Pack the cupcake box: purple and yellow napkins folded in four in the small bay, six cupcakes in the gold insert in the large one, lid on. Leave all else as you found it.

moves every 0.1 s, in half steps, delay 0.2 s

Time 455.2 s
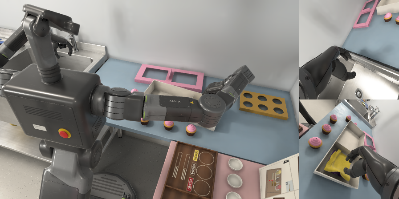C541 R581681460500600500413500549024t515527625i524566626m507567625r490540566l479539560e555634393 L377660533500600500419500442050t515485625i524421626m507420625r491460566l479461560e306648475

R536498492500540500500
R538500491500540500500
R536502492500540500500
R538502491500540500500
R538502491500540500500
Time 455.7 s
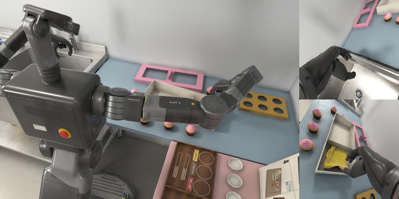C541 R589680458499600500433500574024t515527625i524566626m507567625r490540566l479539560e555632388 L377660533500600500419500442050t515485625i524421626m507420625r491460566l479461560e306648475

R536502492502540499500
R536502492501540497500
R538500491499540498500
R538500491500540500500
R539500493500540500500
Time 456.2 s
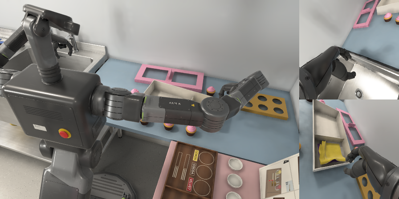C541 R599681456500600500461500592024t515527625i524566626m507567625r490540566l479539560e554631384 L377660533500600500419500442050t515485625i524421626m507420625r491460566l479461560e306648475

R536502492500540500500
R537502494499540498500
R538502491501540497500
R538500491501540497500
R536500492500540500500
